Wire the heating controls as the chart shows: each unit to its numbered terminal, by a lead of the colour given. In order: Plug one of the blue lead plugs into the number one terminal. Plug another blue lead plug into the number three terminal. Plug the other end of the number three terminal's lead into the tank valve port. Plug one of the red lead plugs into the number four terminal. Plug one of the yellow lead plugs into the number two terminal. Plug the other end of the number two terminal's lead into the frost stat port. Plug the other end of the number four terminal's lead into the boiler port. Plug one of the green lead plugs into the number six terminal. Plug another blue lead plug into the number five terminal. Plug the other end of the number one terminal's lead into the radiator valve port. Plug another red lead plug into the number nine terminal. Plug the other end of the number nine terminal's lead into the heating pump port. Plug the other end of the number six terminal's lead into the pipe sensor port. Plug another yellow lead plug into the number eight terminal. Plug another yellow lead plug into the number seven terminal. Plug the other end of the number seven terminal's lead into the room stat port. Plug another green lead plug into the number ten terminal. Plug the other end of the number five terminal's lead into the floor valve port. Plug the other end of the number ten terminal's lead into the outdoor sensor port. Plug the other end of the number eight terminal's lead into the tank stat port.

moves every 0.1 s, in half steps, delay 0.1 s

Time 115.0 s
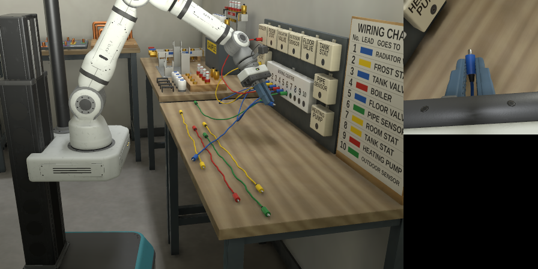C520 R555597598548576457433500425011e446512614

R478426590500460502500
R481430592500458500500
R487432595502458500500
R490434598502460500500
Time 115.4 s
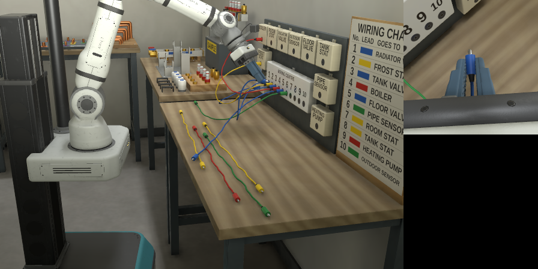C520 R550582616558576472458500409011e432507615

R498438603500460500500
R499442605500460500500
R507446606500458500500
R515450608500458500500
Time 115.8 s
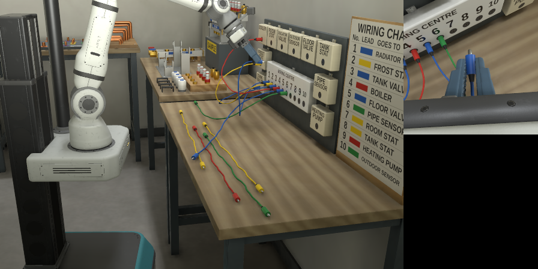C520 R550570637563577490484500401011e426505616

R529458608500458500500
R540468604502460500500
R555486586502466500500
R559500562502474498500
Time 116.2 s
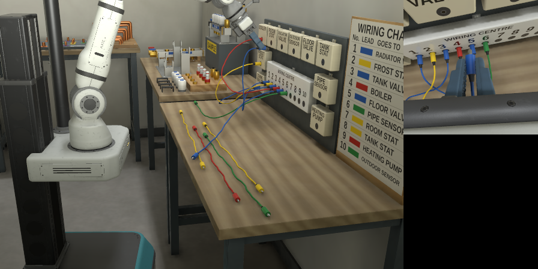C520 R556562659563577508513500401011e431507620

R541506533500486498500
R517502511
hold
hold
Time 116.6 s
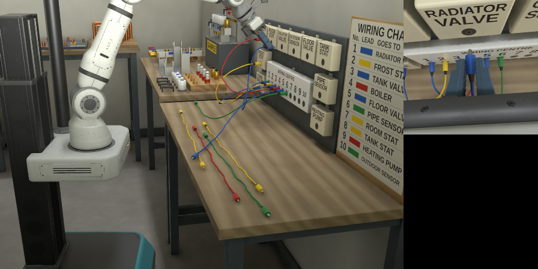C520 R563562665563576514522500402011e439511624

hold
hold
hold
R512498502500498502500
R523498506
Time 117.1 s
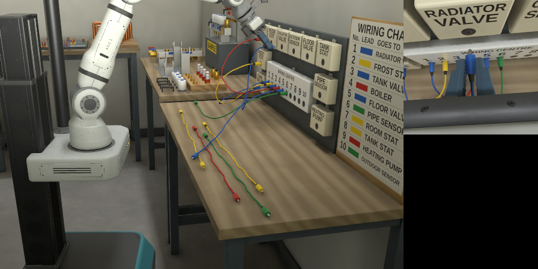C520 R563563665563576514522500402011e439511624

R529500507
R527500506
R524498504
R522500503500500498500
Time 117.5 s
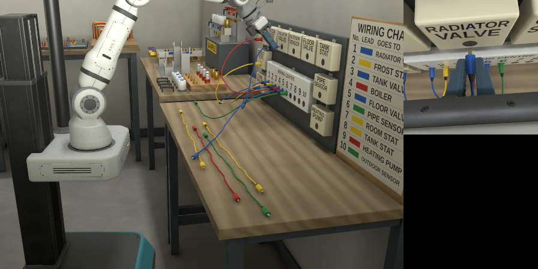C520 R568562666562577514523500403011e444513625

R520502503
R519500505501500496500
R521502505
R523502506503500494500
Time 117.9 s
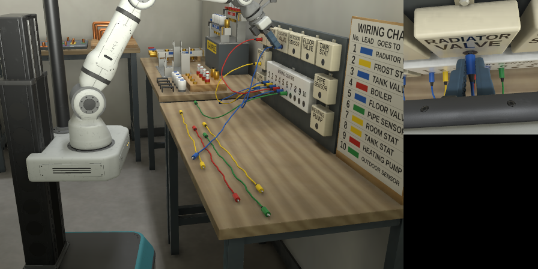C520 R571563666562577514523499403011e448515626

hold
hold
R506500501500500498500
R498498500500500502500
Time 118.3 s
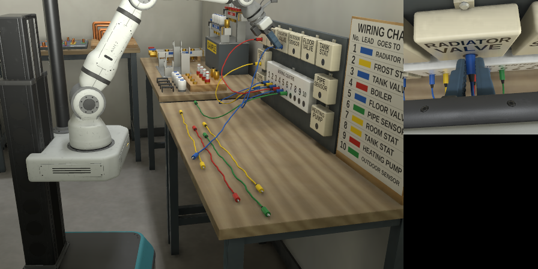C520 R572563666562577514523500403011e448515626

R494498499
hold
hold
R496498499500500502511
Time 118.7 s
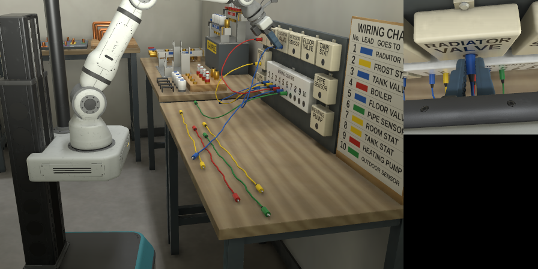C520 R571563666562577514523500403011e448515626

hold
hold
hold
R496496499
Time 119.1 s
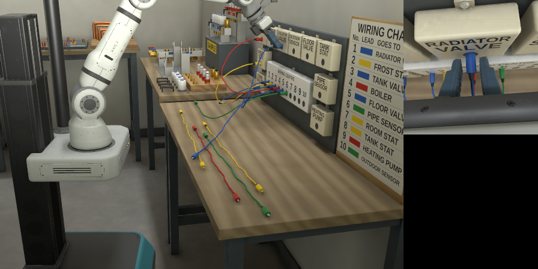C520 R571562666562578514523500403022e448515626

R481476495500498500500
R459454487500494500500
R435452473500484500500
R419470461500472502500
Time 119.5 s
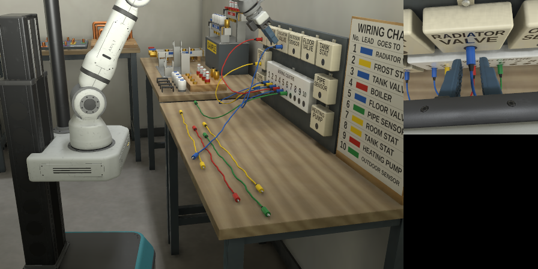C520 R566557665561577516525500403022e444513625

R414496454500462502500
R416516452500460502500
R420536455500460502500
R424546455497458504500
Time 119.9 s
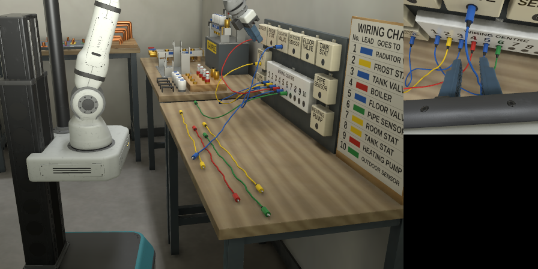C520 R549557656555578531549500413022e428506616

R428554456497458504500
R432558459497458504500
R433562461498458502500
R435566461498458502500
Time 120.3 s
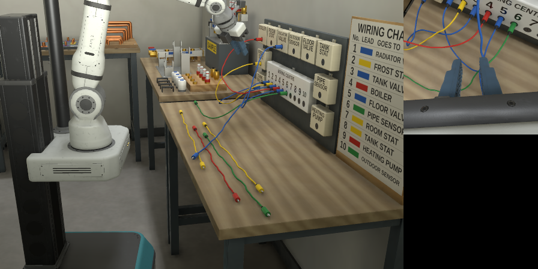C520 R534568647542579544572500431022e419503611

R435570461498460502500
R437572464498460502500
R439574466498458502500
R441576466498458502500
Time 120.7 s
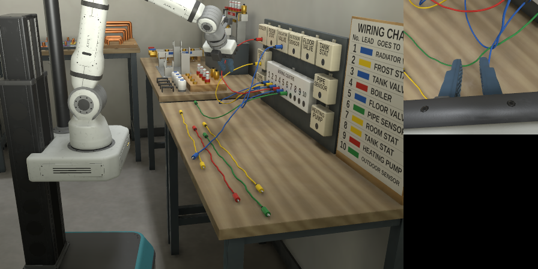C520 R521582640528580553589499454022e417503609

R443576467498458502500
R442576469498460502500
R444578469498460502500
R444580469498458502500
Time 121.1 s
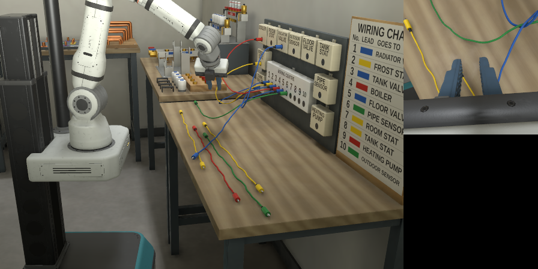C520 R509598633511581558598500481022e422504607

R442578469496458499500
R442578469496460499500
R446574471498466500500
R453566474498474502500
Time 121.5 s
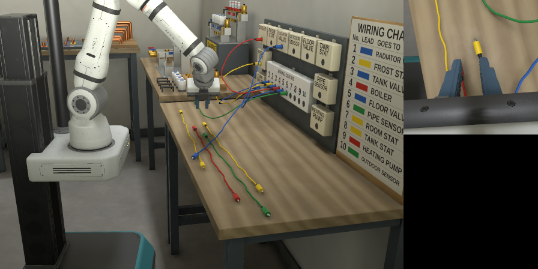C520 R498614627495582558600499509022e430506605

R470540483498484500500
hold
hold
hold
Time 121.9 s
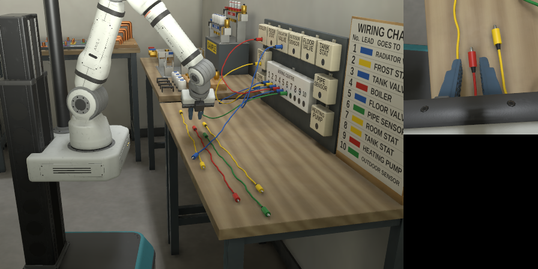C520 R493621624490582556598499519022e434508603

hold
hold
R499520508500498502500
R497540518500496502500
R499544518500496500500
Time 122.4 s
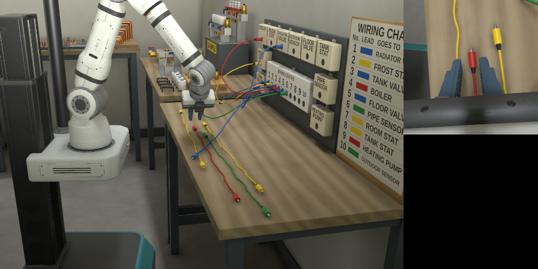C520 R493623625489582556598500519022e435508603

R498534510
R500528502
R500528500
R500518500
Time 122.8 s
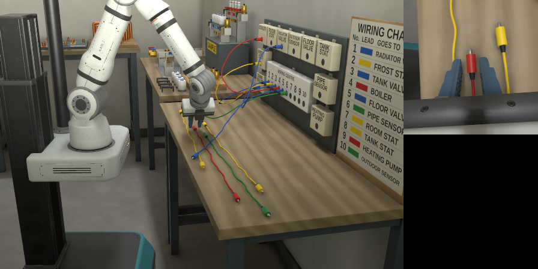C520 R493631627488582556598500521022e441510603

hold
hold
R500498500500498500477
hold
hold
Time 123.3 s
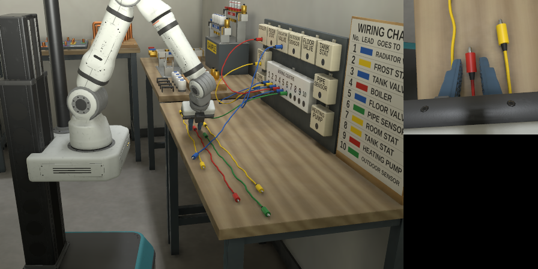C520 R493632627488582556598500521022e443511603

hold
hold
hold
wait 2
R502472500500502500500
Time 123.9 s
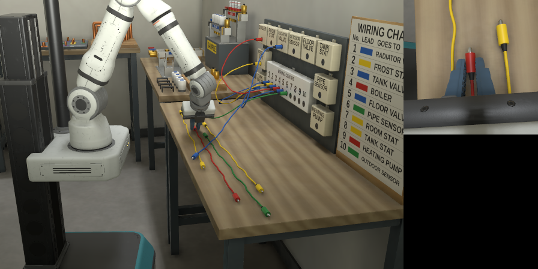C520 R493632627488582556598500522012e443511603

R504442501500506500500
R516424499500516500500
R531426497500528500500
R545436495500536500500
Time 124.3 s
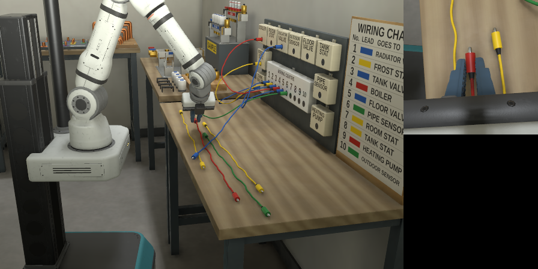C520 R494623627491582556599500517012e436508604

R550446494500538500500
R558456493500538500500
R562462492502538500500
R564468492500538500500
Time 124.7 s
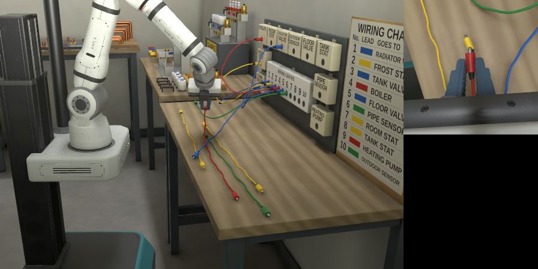C520 R504611626505582557600500491012e429506604

R566472490500538498500
R568476493500538498500
R568478491500538500500
R570482491500538500500
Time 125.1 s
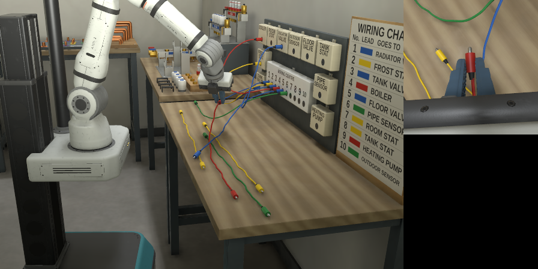C520 R517605624520582554594500465012e429506604

R571484489500538500500
R571486489498538498500
R570488491498538498500
R572492491500538498500
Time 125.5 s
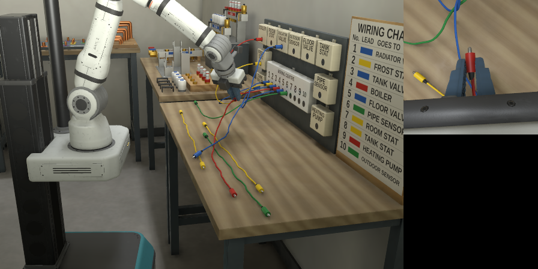C520 R532602622533582546581500441011e433507605

R573494489500538500500
R570496491500538500500
R570496493500538500500
R570500491500538498500
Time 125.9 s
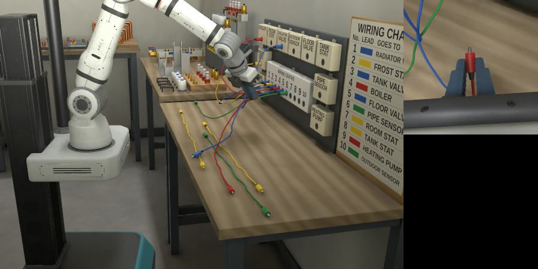C520 R546601620544582536562500422011e438509606

R570502493498538498500
R570506495498538498500
R569508497500536500500
R569514499500532500500
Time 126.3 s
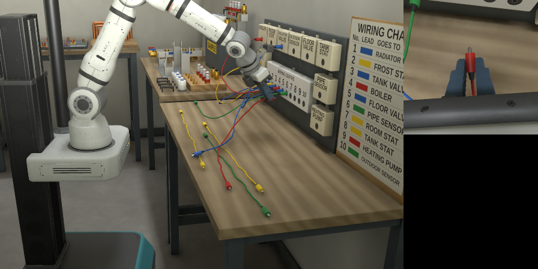C520 R560601618553582522540500408011e446512608

R562514502500526500500
R540508504500516498500
hold
hold
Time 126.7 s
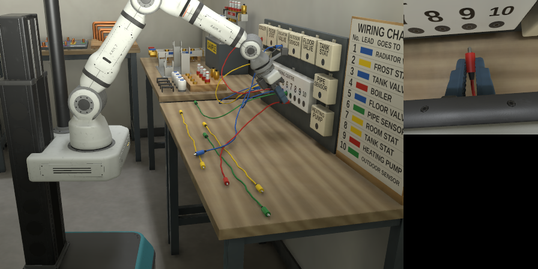C520 R573604618556582513522500403011e455518610

hold
hold
R512500502
R526500504
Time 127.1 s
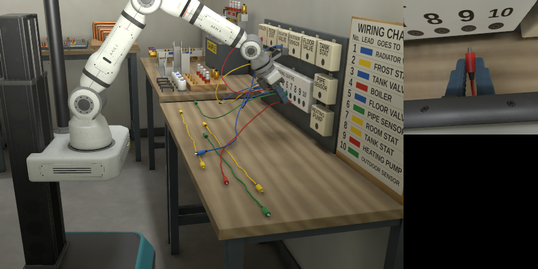C520 R573604618556582513522500402011e455518610

R531500507
R527500506
R523498506500500498500
R521502505501500496500
